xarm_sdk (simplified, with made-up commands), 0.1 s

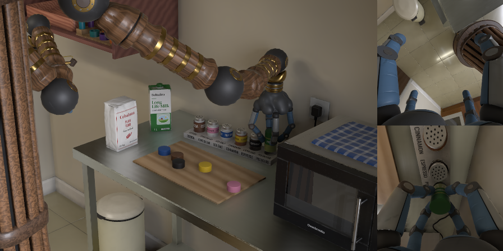R 753 -477 77, 0 0 -100, 55 -83 0, 38, tips 0 -29 176, 29 0 176, 0 29 176, -28 -1 176. L 439 271 162, 0 0 -100, 0 -100 0, 195, tips 0 110 179, 110 0 179, 0 -110 179, -110 0 179. Camera -1085 -1247 988, 79 47 -40, 52 -86 0
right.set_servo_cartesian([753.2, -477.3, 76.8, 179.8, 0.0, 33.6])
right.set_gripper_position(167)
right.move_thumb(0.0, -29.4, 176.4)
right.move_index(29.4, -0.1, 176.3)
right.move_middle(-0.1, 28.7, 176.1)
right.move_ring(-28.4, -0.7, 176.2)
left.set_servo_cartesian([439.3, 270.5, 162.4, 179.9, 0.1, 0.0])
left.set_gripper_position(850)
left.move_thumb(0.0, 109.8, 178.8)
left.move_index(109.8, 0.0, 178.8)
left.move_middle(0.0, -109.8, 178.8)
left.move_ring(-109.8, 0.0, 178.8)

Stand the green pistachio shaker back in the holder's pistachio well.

right.set_servo_cartesian([753.0, -478.0, 69.3, 179.8, 0.0, 33.6])
right.set_gripper_position(102)
right.move_thumb(0.0, -21.5, 172.8)
right.move_index(15.5, 1.5, 169.4)
right.move_middle(-0.1, 14.7, 169.7)
right.move_ring(-14.0, -0.3, 169.7)
left.set_servo_cartesian([439.1, 270.4, 162.5, 179.8, 0.1, 0.0])
